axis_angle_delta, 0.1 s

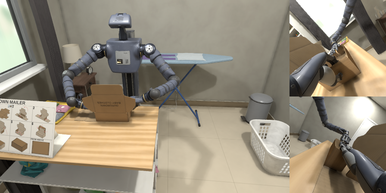R 496 -101 12, -14 54 -83, 1 84 54, 27, tips 48 107 74, 26 143 97, 4 153 102, -17 145 98, -40 123 85. L 497 114 56, 3 -47 -88, -4 88 -47, 18, tips 15 -33 122, 23 -66 125, 6 -66 124, -11 -44 63, -22 -41 54. Base. Camera 1597 385 745, -87 -12 -47, -12 99 -3

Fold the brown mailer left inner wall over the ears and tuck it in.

right position: -0.2 0.0 -1.1; rotation: -0.92 0.25 0.30 0.3; gripper: 3.0; thumb: 0.5 -0.4 0.2; index: 0.0 0.0 0.0; middle: 0.0 0.0 0.0; ring: 0.0 0.0 0.0; little: 0.0 0.0 0.0
left position: 0.1 0.3 -1.0; rotation: -0.16 0.95 0.27 0.7; gripper: 0.2; thumb: 0.1 -1.4 -0.4; index: -0.1 1.2 -0.4; middle: 0.0 1.0 -0.4; ring: 0.0 0.1 -0.2; little: 0.0 0.0 0.0
base: 0.0 0.0 0.0
